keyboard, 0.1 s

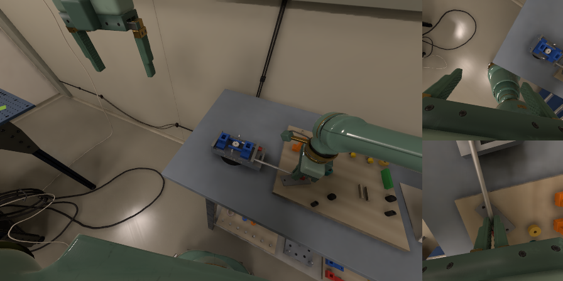R 276 456 221, 0 100 0, 44 0 90, 7. L -186 157 324, 0 100 0, 98 0 -19, 110. Base. Camera 514, 0 78 62, 100 0 0

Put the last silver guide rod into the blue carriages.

R> a6 f1 w3 x6
